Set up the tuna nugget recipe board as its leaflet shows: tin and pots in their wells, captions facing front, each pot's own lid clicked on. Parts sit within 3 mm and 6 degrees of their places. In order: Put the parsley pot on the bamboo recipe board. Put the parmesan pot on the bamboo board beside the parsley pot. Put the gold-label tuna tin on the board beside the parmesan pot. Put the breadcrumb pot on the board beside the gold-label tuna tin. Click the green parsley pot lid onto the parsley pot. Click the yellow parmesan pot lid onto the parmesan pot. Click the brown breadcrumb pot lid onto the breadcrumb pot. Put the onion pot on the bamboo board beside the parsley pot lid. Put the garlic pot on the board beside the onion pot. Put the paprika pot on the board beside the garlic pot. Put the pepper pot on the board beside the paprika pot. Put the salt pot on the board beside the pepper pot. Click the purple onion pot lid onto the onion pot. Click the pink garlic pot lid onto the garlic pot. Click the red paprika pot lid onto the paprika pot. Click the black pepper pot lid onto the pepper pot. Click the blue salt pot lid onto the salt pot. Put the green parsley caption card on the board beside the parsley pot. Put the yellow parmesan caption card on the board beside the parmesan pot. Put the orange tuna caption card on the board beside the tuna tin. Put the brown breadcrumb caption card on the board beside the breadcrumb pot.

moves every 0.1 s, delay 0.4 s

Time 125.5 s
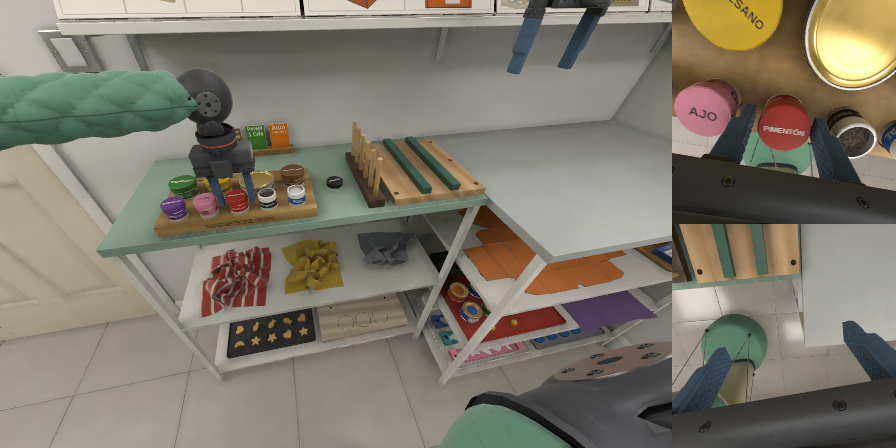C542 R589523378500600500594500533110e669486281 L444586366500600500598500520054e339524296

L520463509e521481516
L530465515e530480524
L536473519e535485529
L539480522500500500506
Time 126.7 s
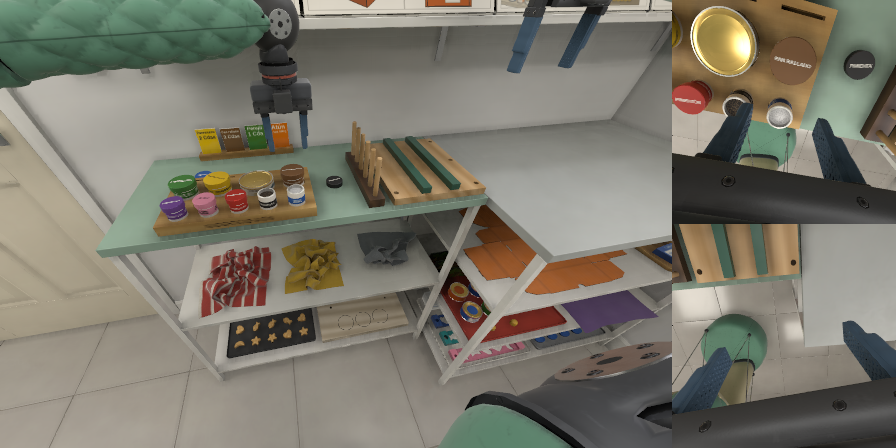C542 R589523378500600500594500533110e668486281 L478563386500600499598500520060e373510321

L519538515e525522517
L512537510e518522513
L506529505
L501517501
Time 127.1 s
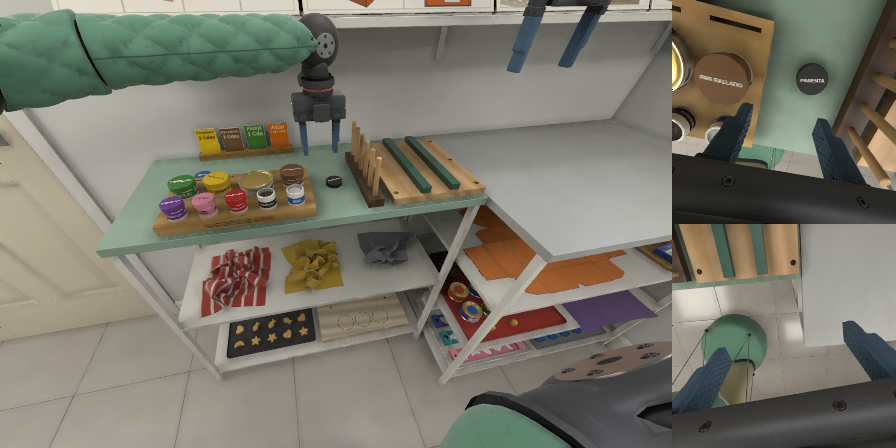C542 R589523378500600500594500533110e668485281 L493574397500600499598500520060e387517330

L500508499501500500500
hold
hold
hold
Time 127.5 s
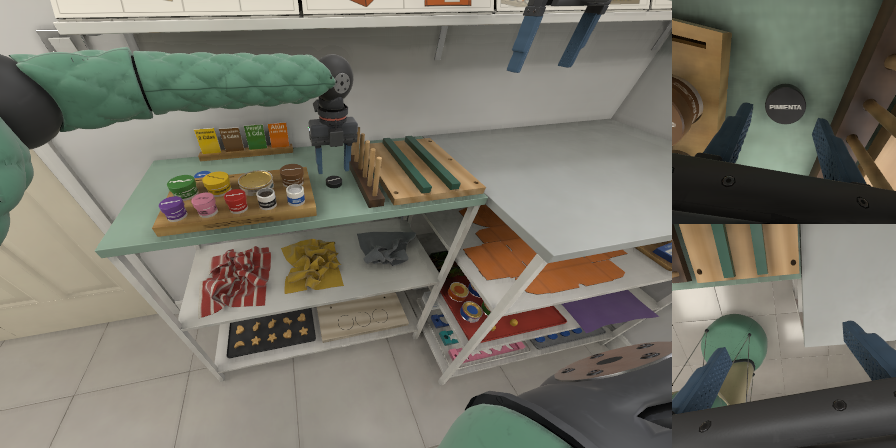C542 R588523377500600500594500533110e668485280 L498589401500600499598500520060e391524334

L499505499
L499511500
L499512500
L499510499
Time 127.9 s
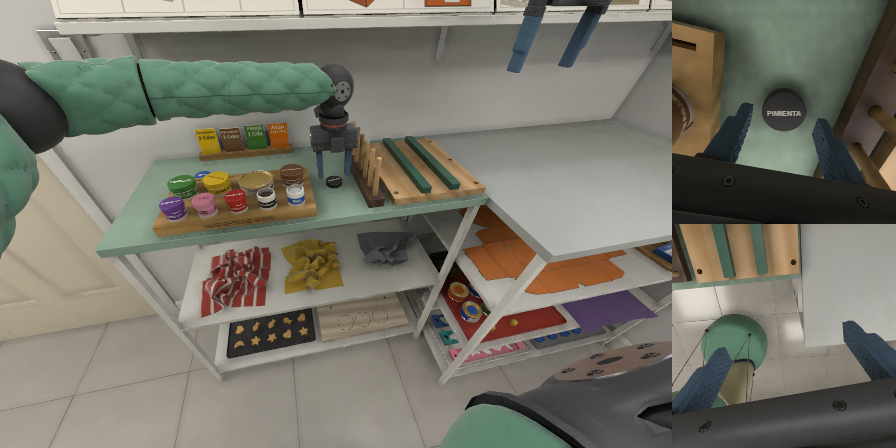C542 R589523377500600500594500533110e668486281 L498590402500600500598500520060e391524334

L500507498
L500503498
hold
hold
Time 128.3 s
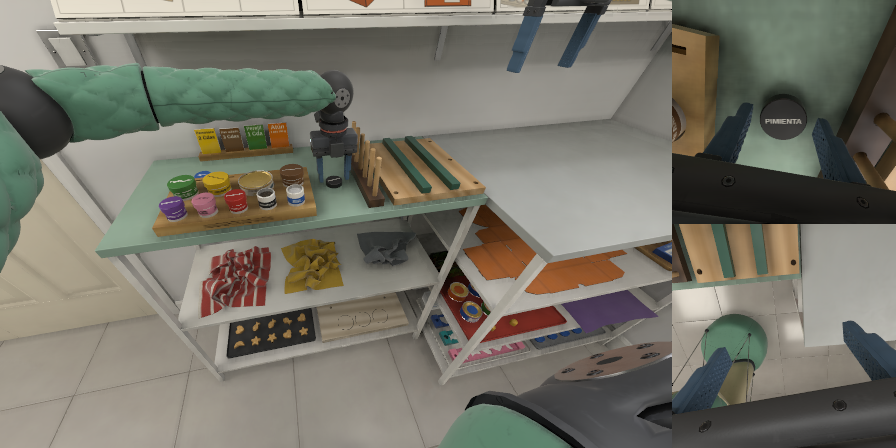C542 R588523378500600500594500533110e668486281 L498595402500600500598500520060e391527334

L499498499500500500476
hold
hold
hold
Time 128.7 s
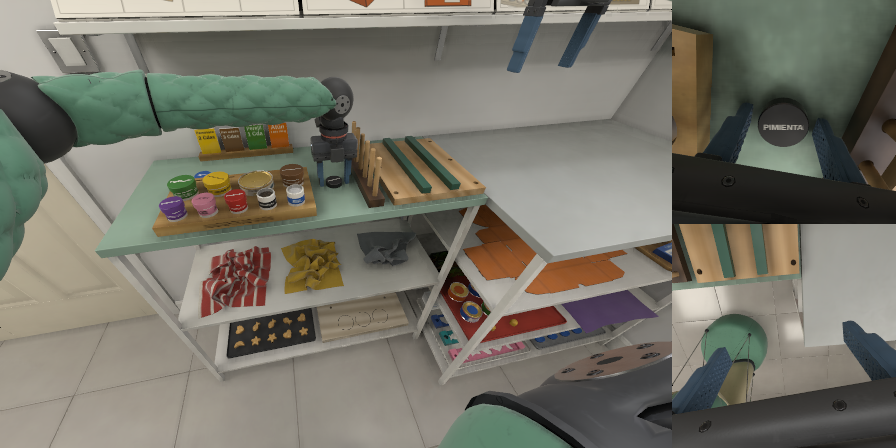C542 R588523377500600500594500533110e668486281 L498597402500600500598500520060e391528335

hold
hold
L499491498
L498483496
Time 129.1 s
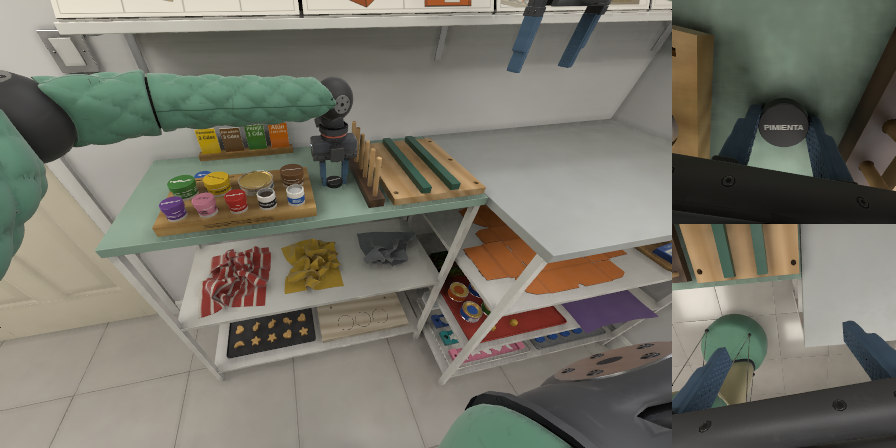C542 R588523378500600500594500533110e668486281 L498597402500600500598500520045e391528335

L494472490e498488497
L489465483e490483492
L480462476e480482487
L473469470e473487484
L466478467e467492481
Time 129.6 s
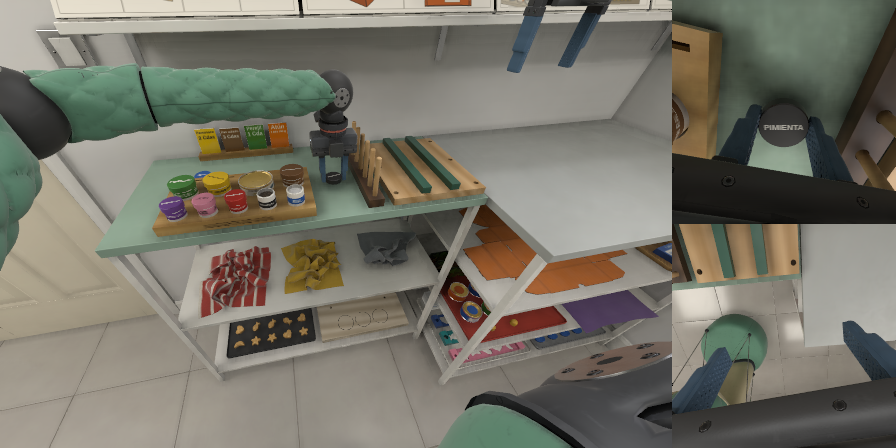C542 R588523377500600500594500533110e668486280 L497590400500600500598500520045e390525333

L462488467e464497479
L458495468e461501476
L458500470e463504476
L460504471e465506476
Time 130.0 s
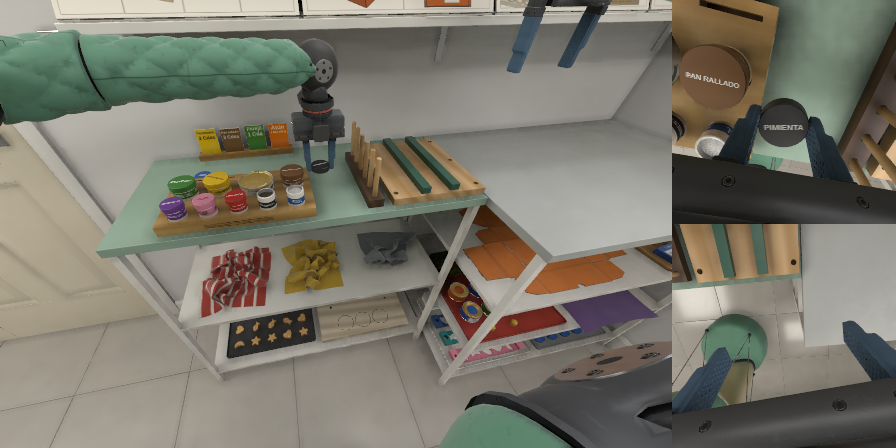C542 R588523378500600500594500533110e668486281 L486577388500600501598500520045e376517325

L464505474e469507478
L474504482e479507485
L483503488e487506491
L492502494e495504497
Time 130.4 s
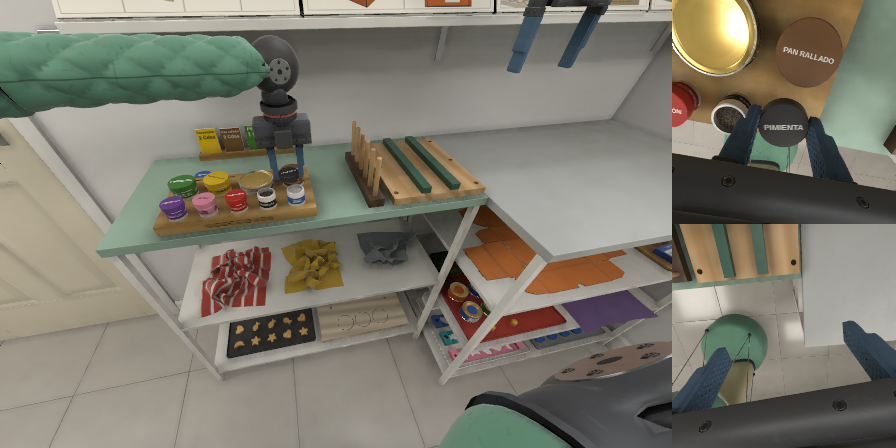C542 R589523378500600500594500533110e669486281 L468577375500600501598500520045e358516312

hold
hold
hold
L499501498
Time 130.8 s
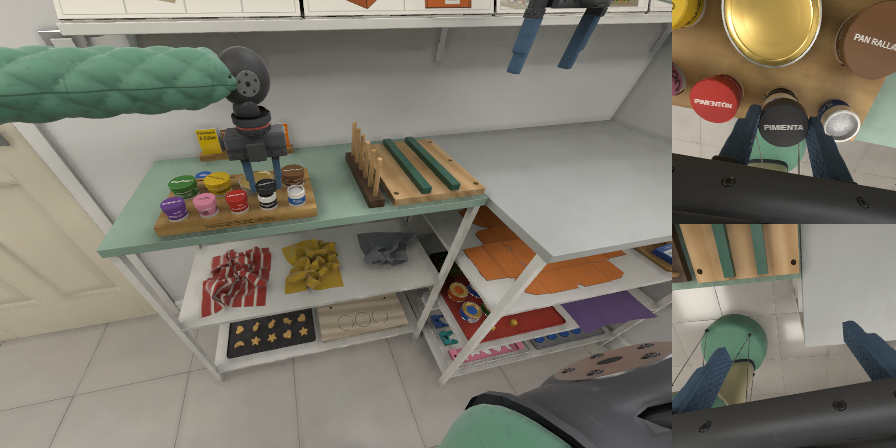C542 R589523378500600500594500533110e669486281 L460579370500600500598500520045e351518307

L499504498
L500507498
L500508498
L500509499
L499510499
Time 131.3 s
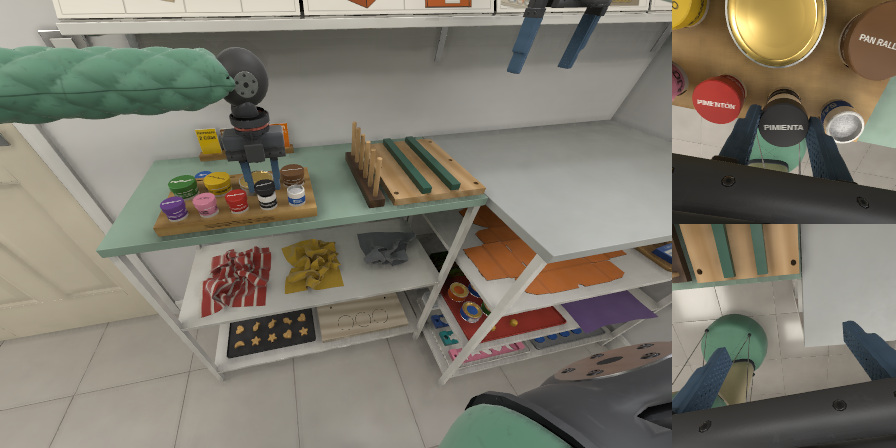C542 R589523378500600500594500533110e669486281 L460580370500600500598500520045e350519307

L499509499
L499512499
L499512499
hold
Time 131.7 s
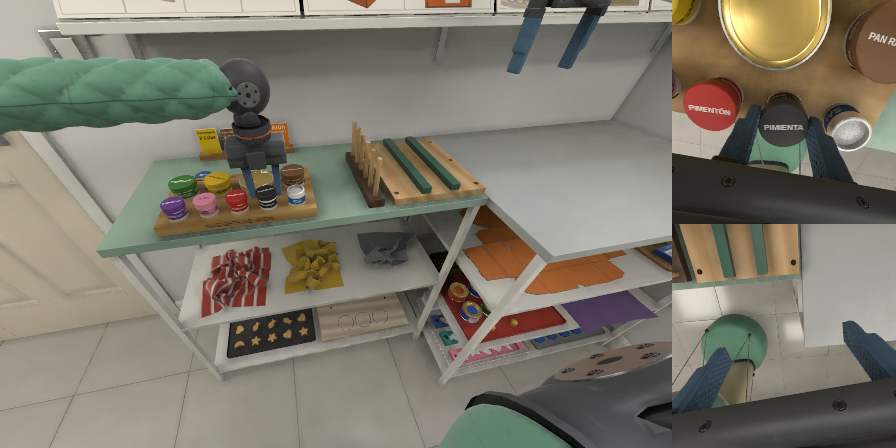C542 R589523378500600500594500533110e669486281 L460584370500600500598500520045e350521307

hold
hold
L499504498
L499499498500500500510
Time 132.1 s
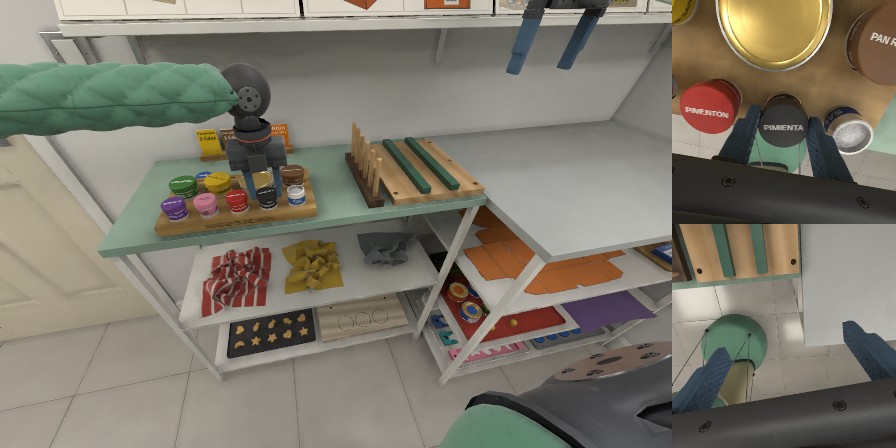C542 R589523378500600500594500533110e668486282 L460585370500600501598500520045e350521308

L499498498
hold
L500497498
hold
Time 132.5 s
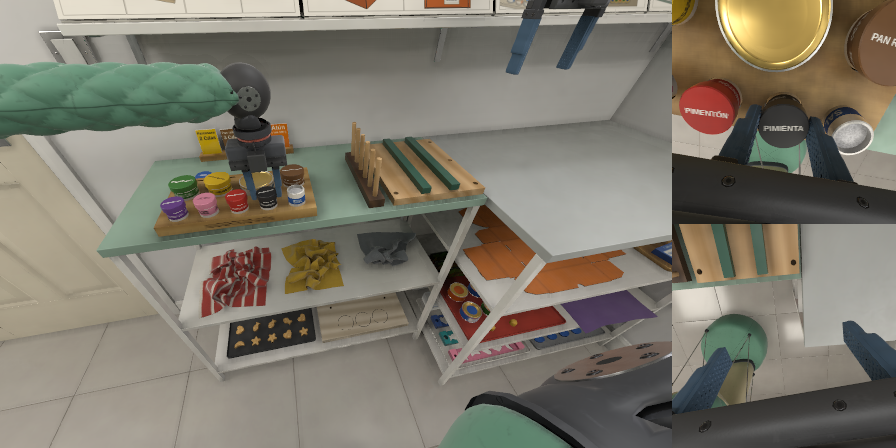C542 R589523378500600499594500533110e668486282 L460584370500600500598500520048e350521308

hold
hold
hold
hold
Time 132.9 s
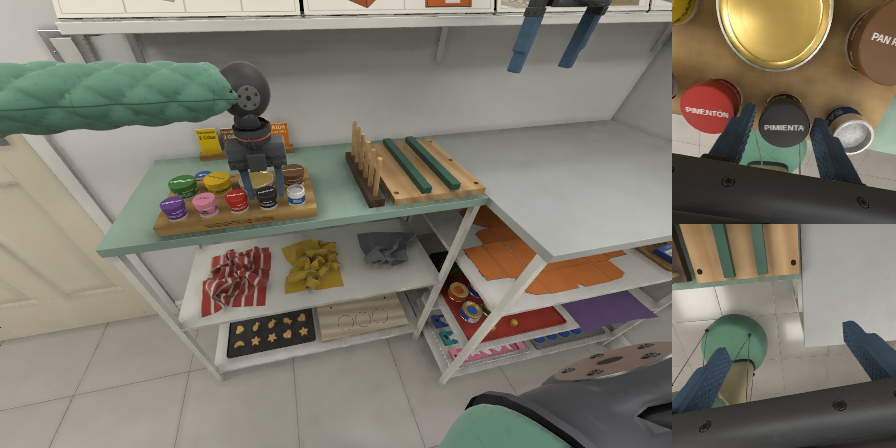C542 R589523378500600500594500533110e669486281 L460584370500600500598500520055e350521307

L499492498
L498484499e502494500
L494479502e501491498
L488478506e498494496
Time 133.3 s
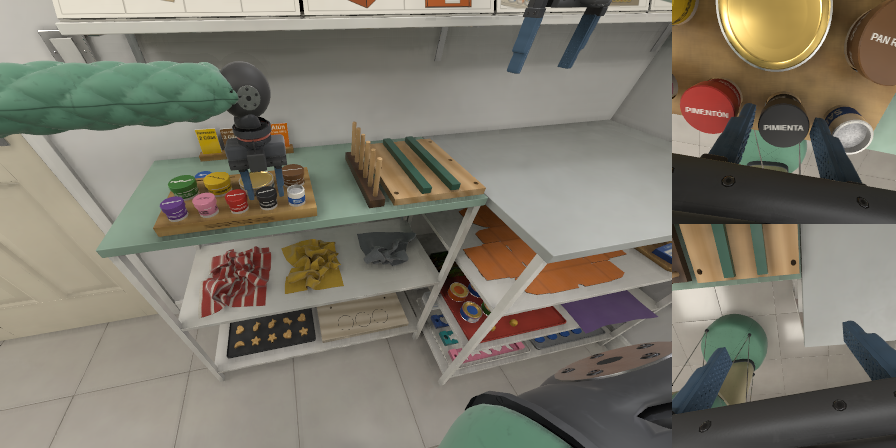C542 R589523378500600500594500533110e669486281 L460584370500600500598500520055e350521307

L476481513e493499493
L465488519e490503491
L459496523e488507491
L457502525500500500505e490512494
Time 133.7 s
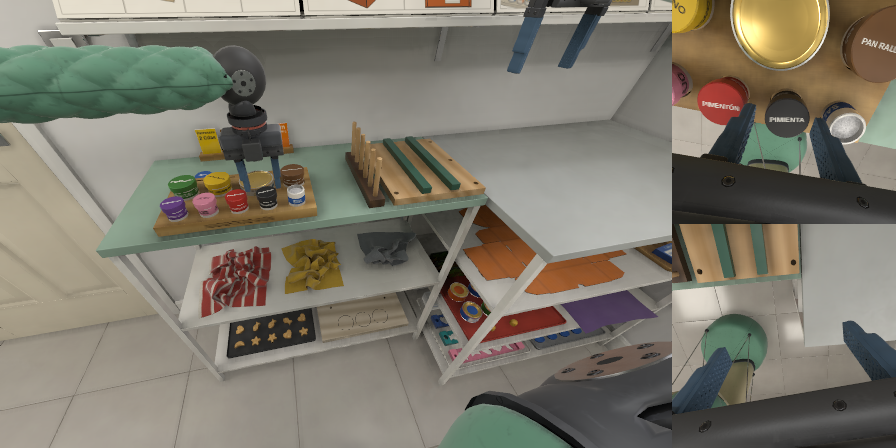C542 R589523378500600500594500533110e669486281 L457576371500600500598500520055e349517305

L458507526e492513496
L459510527500500500500e494511497
L460512527
L461514526
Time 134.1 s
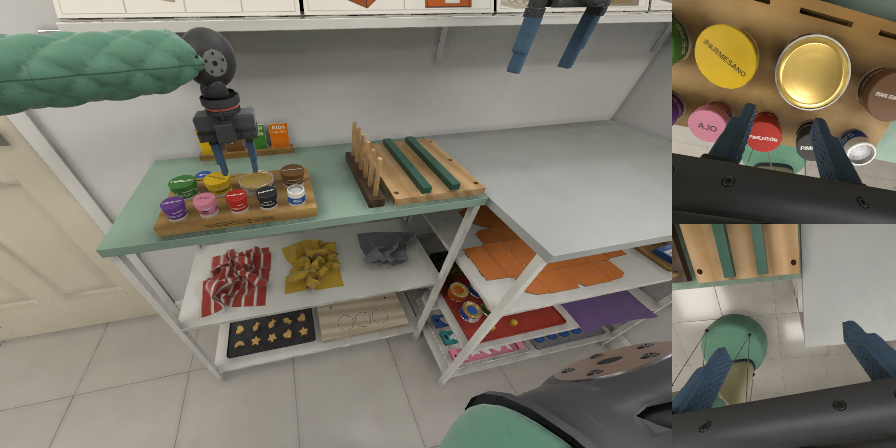C542 R589523378500600500594500533110e669486281 L441574381500600500598500520055e344519300

L462516528
L464516528e502513506
L467517526e504512508
L471516524e505513509
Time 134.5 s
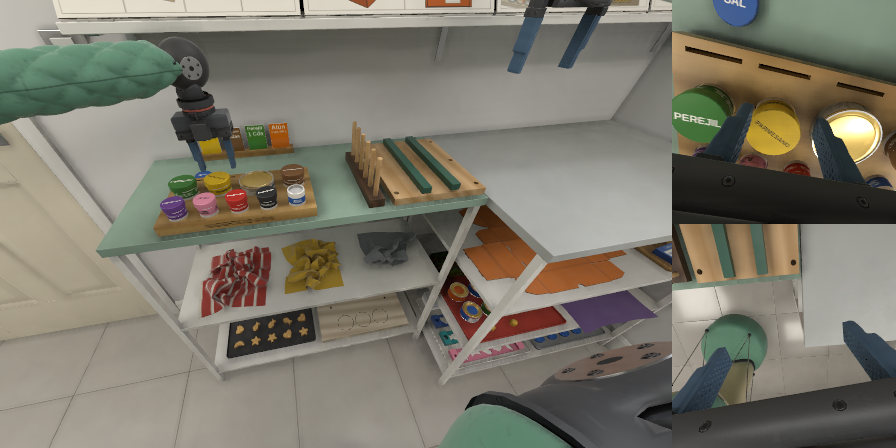C542 R589523378500600500594500533110e669486281 L423580394501600499598500520060e340524298

L480513517e505510508
L489508510e505507507
L495502504e504507506
L498499500e504506506
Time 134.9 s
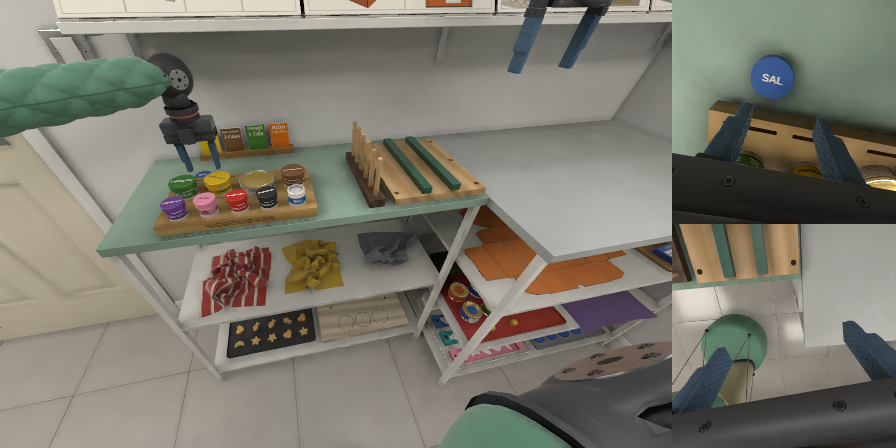C542 R589523378500600500594500533110e669486281 L409588406501600499598500520060e340529299

Le503503504
hold
L500500499
L500505499
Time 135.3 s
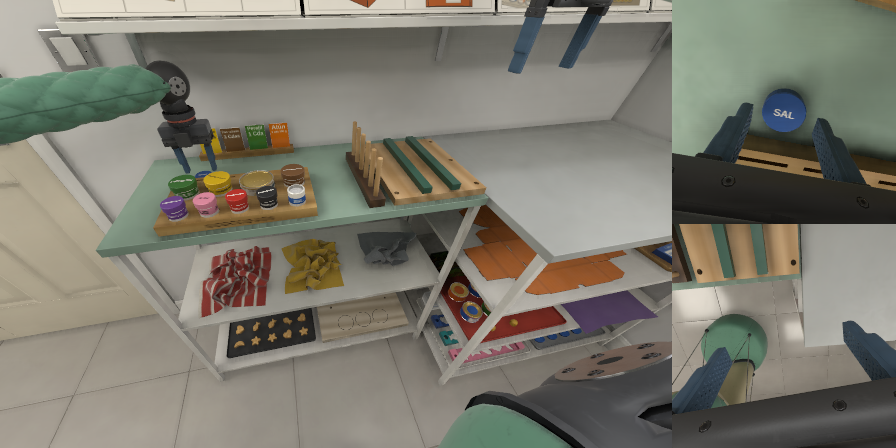C542 R589523378500600500594500533110e669486281 L406591409500600500598500520060e341531300

L500510499
L500511499
L500510499
L500506499
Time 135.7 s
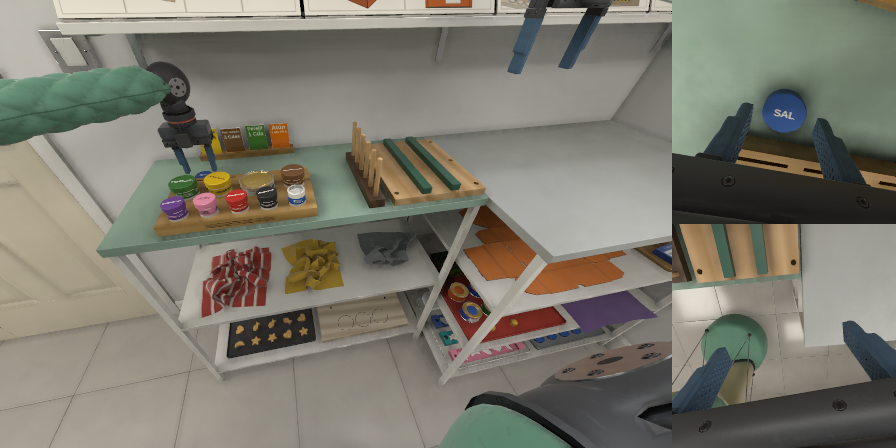C542 R589523378500600500594500533110e669486281 L406591409500600500598500520060e341531300

L499503499
L499500499501500500500
hold
hold
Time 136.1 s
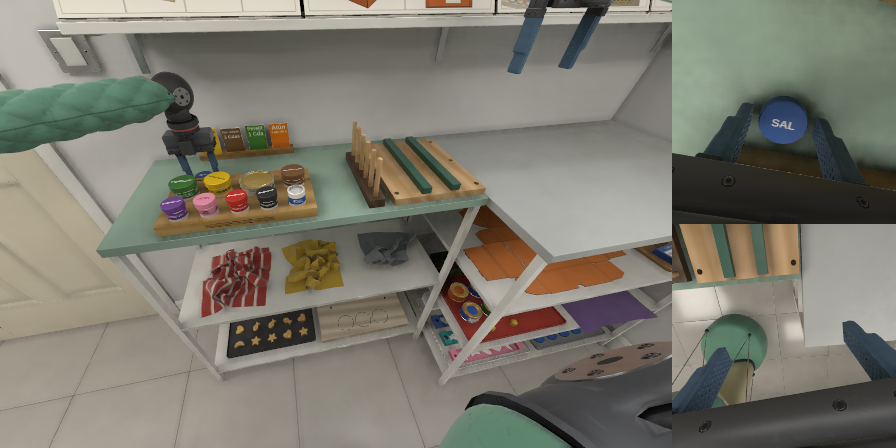C542 R589523378500600500594500533110e669486281 L406597409500600500598500520060e341534301

L500498499500500500476
hold
hold
hold
hold
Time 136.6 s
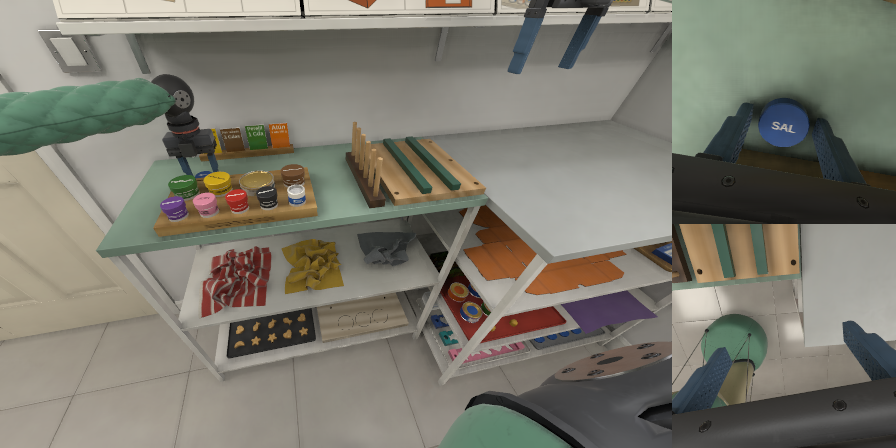C542 R589523378500600500594500533110e669486281 L406597409500600500598500520060e340534300

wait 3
L501492498
L505484497e506493505
L517478495e509488507
L530476492
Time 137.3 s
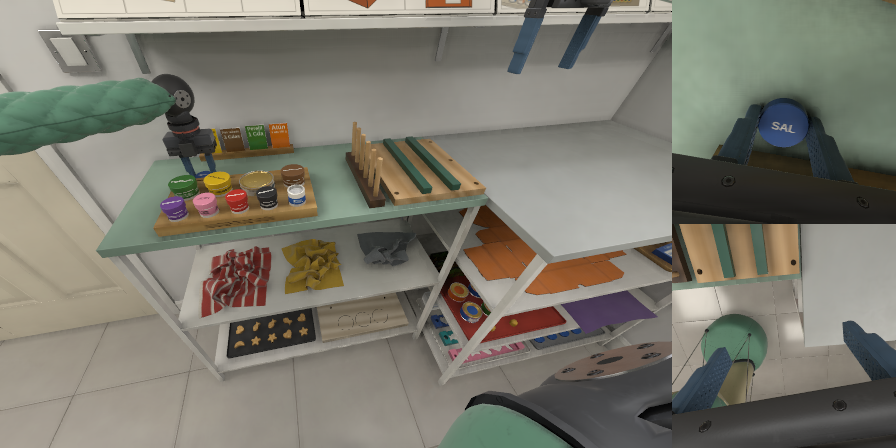C542 R589523378500600500594500533110e669486281 L406597409500600500598500520045e340534300

L540477488
L545482484
L548485481e517492515
L547487480e517491514
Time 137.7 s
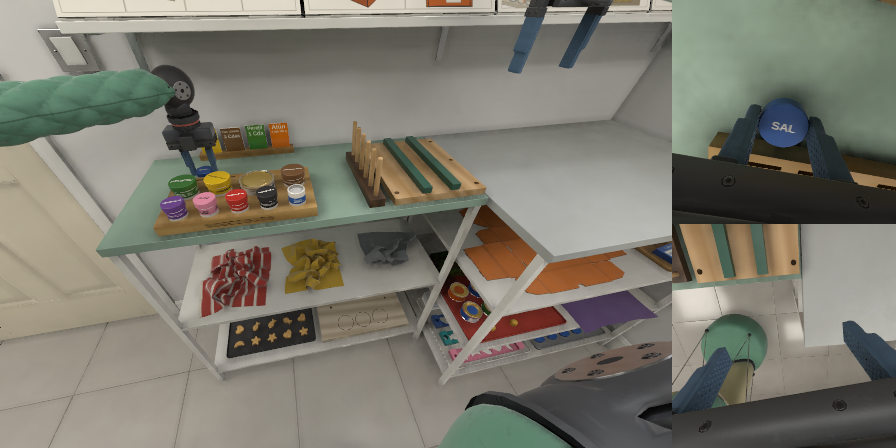C542 R589523378500600500594500533110e669486281 L411590408500600501598500520045e343529302

L548488478e518493515
L547491476e517494514
L547492473
L544493473
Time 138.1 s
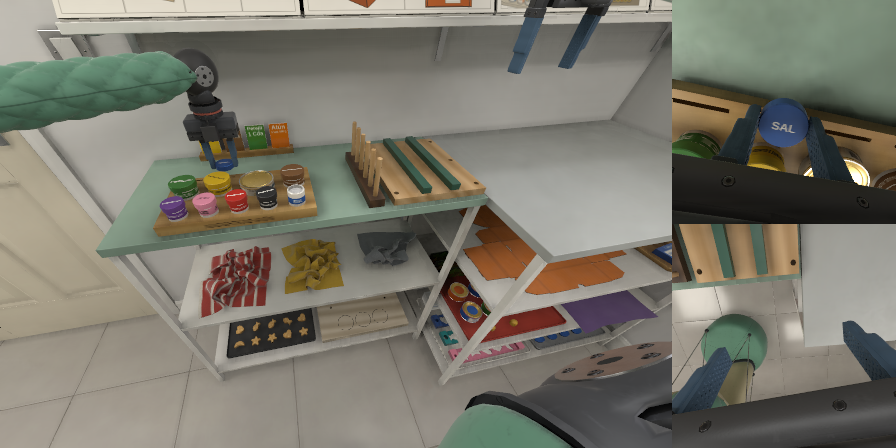C542 R589523378500600500594500533110e669486281 L431583401500600501598500520045e348524306

L544494471
L543495469e520493514
L540497469
L534498471
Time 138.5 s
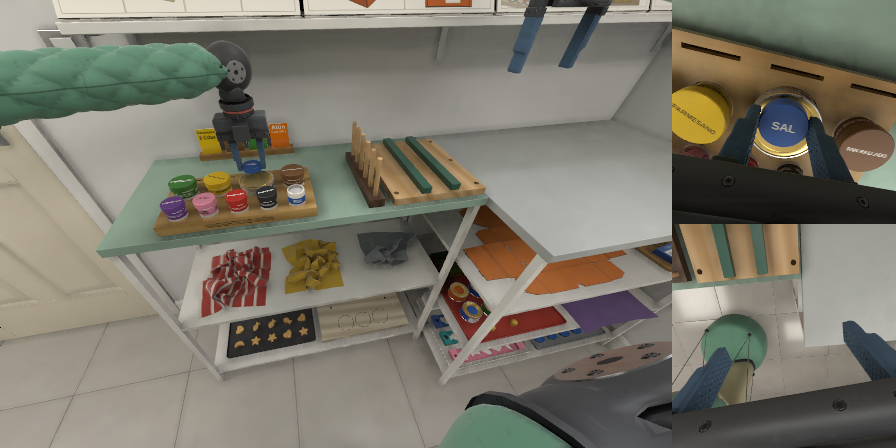C542 R589523378500600500594500533110e669486281 L452579391500600501598500520045e355521311

L525501478
L514502486
L506501493
L501499497
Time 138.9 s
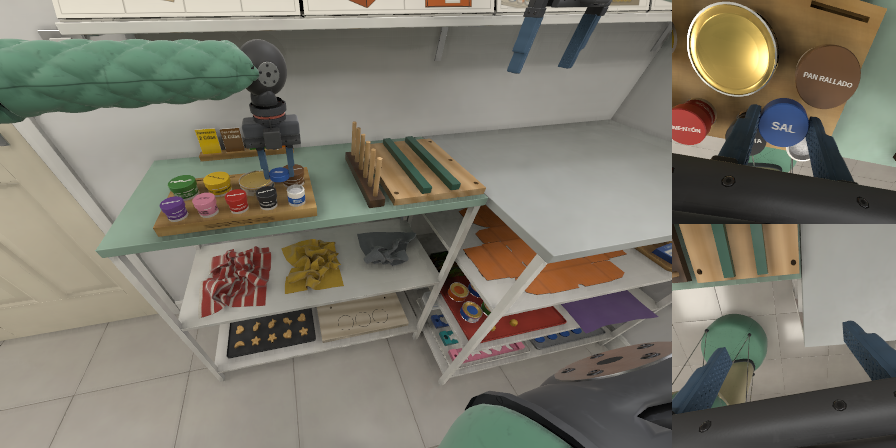C542 R589523378500600500594500533110e668486281 L470578378500600501598500520045e361517315

hold
hold
L499502500
L499505501
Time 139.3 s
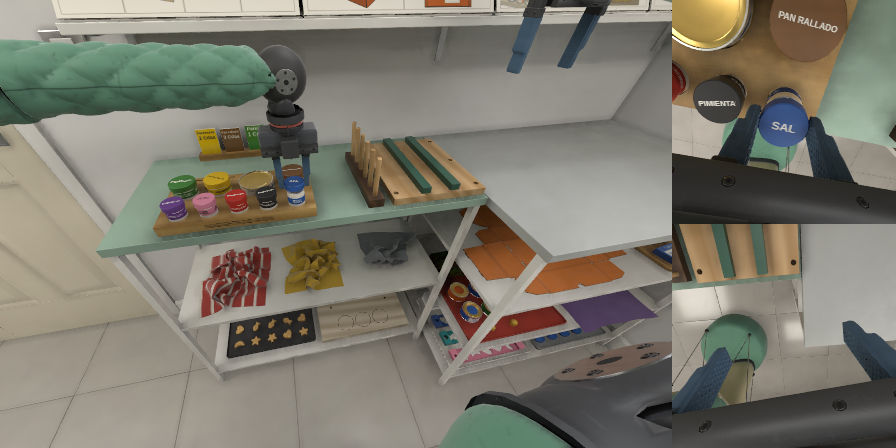C542 R589523378500600500594500533110e668486281 L476579373500600500598500520045e363518317

L499507500
L500508499
L500510498e503506504
L499510498e504505504
L499510499
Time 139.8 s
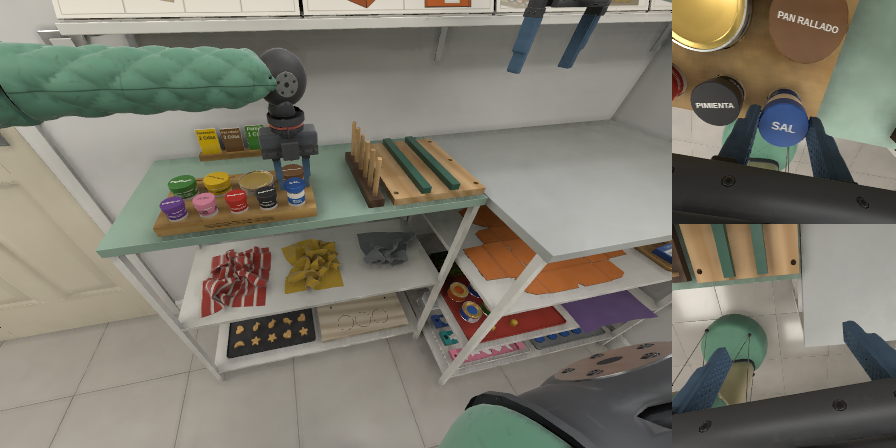C542 R589523378500600500594500533110e668486281 L476580373500600500598500520045e363518317

L499512499
L499513499
hold
hold
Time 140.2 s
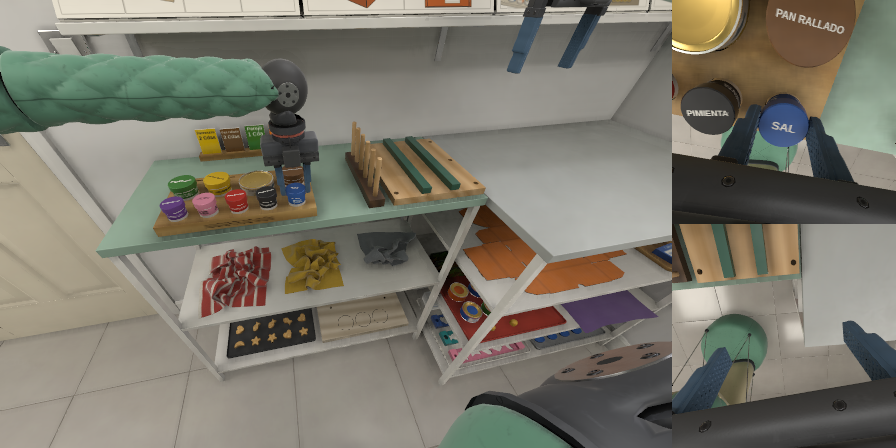C542 R589523378500600500594500533110e668486281 L476584373500600501598500520045e363520318

hold
L499503499
L499499499500500500510
L499499499500500500509
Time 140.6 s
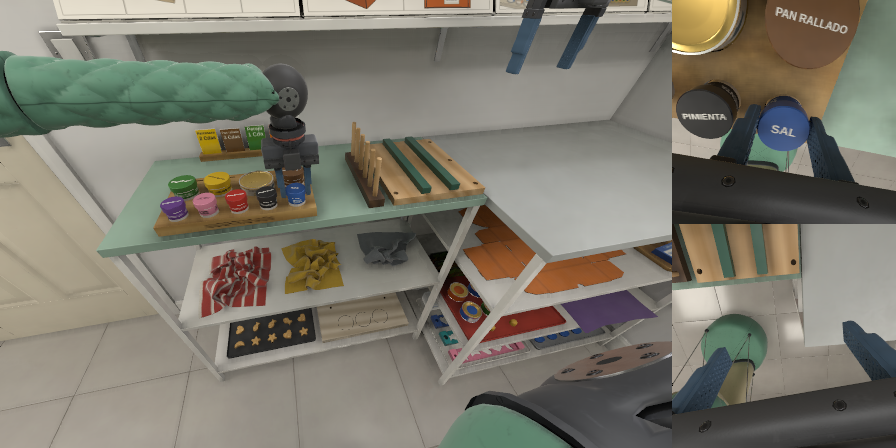C542 R589523378500600500594500533110e668486282 L476586374500600500598500520045e363521318

hold
hold
hold
hold
hold
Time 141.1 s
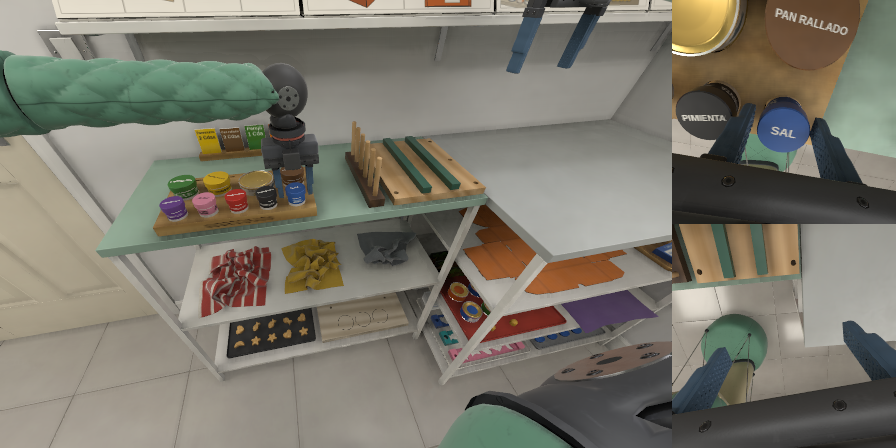C542 R589523378500600500594500533110e668486281 L476586373500600500598500520054e363520317

L500492499
L499484500
L496476504502500500500
L493471509504500501500
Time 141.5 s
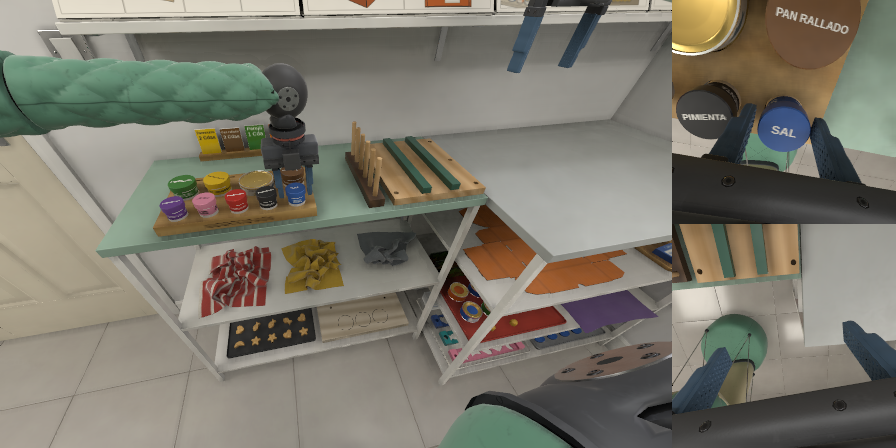C542 R589523378500600500594500533110e668486281 L476585373500600500598500520054e363520317

L487473520505500501500e503488498
L482481530507500501500e501492498
L477490539509500502500e501498500
L476498544510500502508e501504502
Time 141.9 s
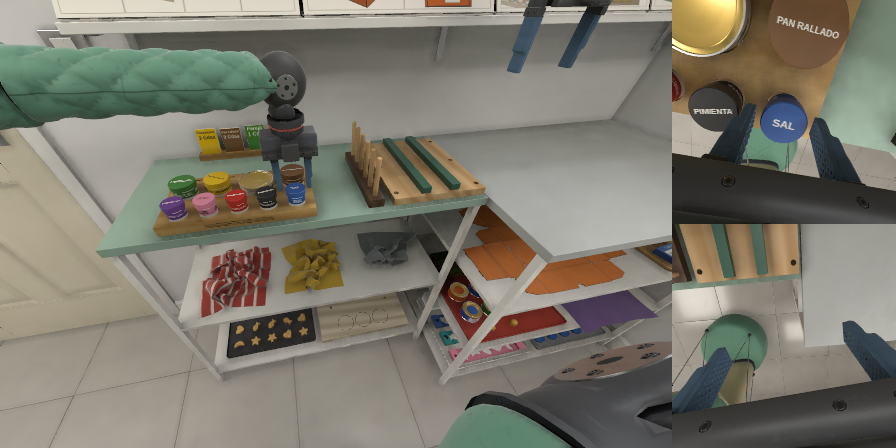C542 R589523378500600500594500533110e668486281 L475578375500600502598500520054e363516316

L476503546511500502500e501507503
L476506546512500503500e501509504
L476507545513500503500e502510505
L475507546513500503500e502510505
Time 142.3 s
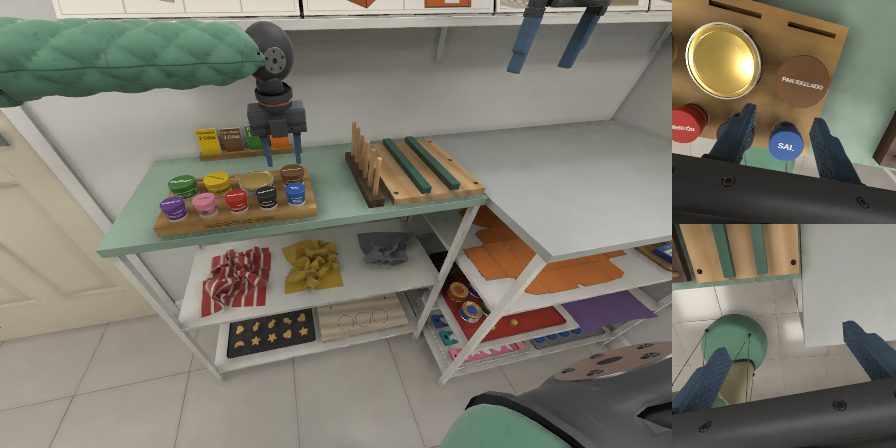C542 R589523378500600500594500533110e668486281 L467572390497599513598500520054e362514314

L474505546513500502500e503510506
L475501545513500502500e503510506
L474496544512500502500e505510507
L473492544511500502500e506508507
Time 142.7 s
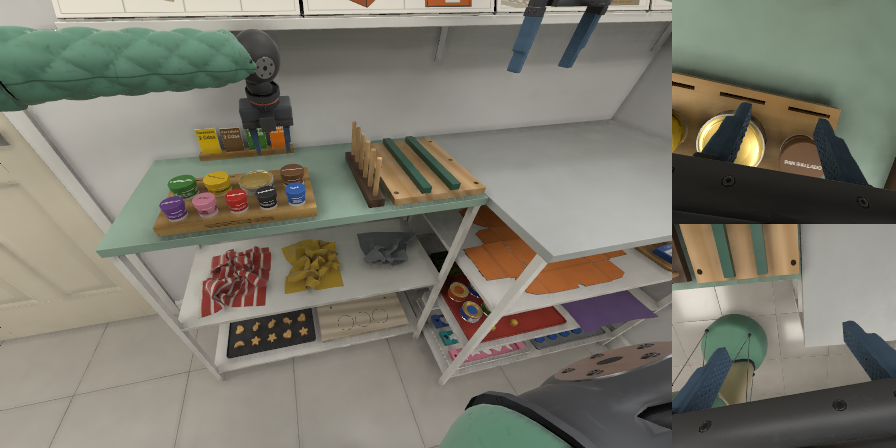C542 R589523378500600500594500533110e669486281 L457574411494595530598500520062e361516315

L475490540509500502500e507507507
L478491535508500502500e508507508
L484496525505500501500
L491500515503500500500
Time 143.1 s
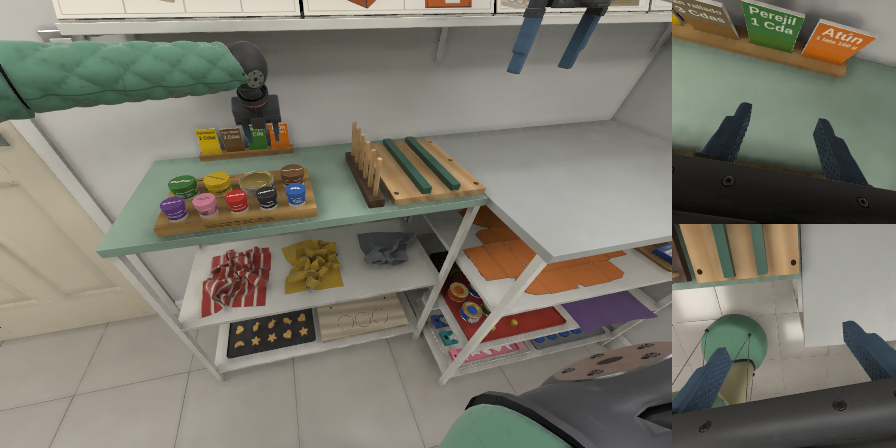C542 R589523378500600500594500533110e669486281 L446575431491588546598500520062e362519316

L496500506
hold
hold
hold
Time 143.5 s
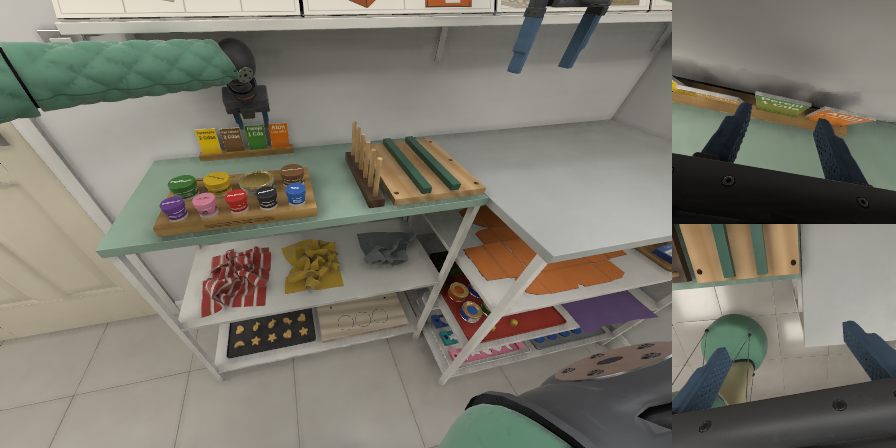C542 R589523378500600500594500533110e669486281 L438573445489584553598500520062e363521317

L499502500501500501500
L499505502502500501500
L499507504
L498506504
